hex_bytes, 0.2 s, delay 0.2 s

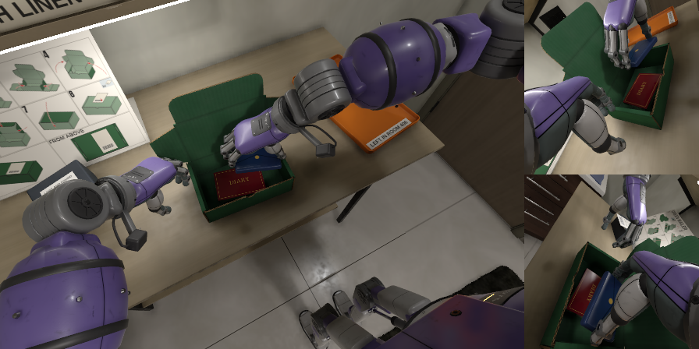R -21 481 298, -2 99 17, -99 0 -13, 95, tips 15 -11 123, 20 98 125, 4 100 125, -13 93 121. L -188 493 219, 3 100 8, -38 9 -92, 50, tips 15 -14 124, 21 -80 125, 4 -79 125, -12 -80 121. Base. Camera 1500, -1 88 47, 100 1 0

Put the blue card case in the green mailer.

84086B9588008008002A4800800800800800800800800800800800800800800800800800800780800800800800800800800800800800800800800800800
